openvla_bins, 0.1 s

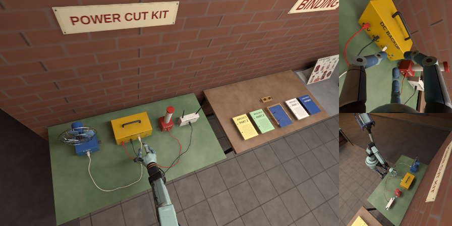R -161 220 1082, -38 -54 75, 81 -59 -1, 44, tips 0 -30 146, 26 15 147, -26 15 147. Base. Camera 1256, 17 -46 -87

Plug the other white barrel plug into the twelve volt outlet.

129 128 125 128 128 128 79 128 128 128 128 128 128 128 128 128 128 128 128
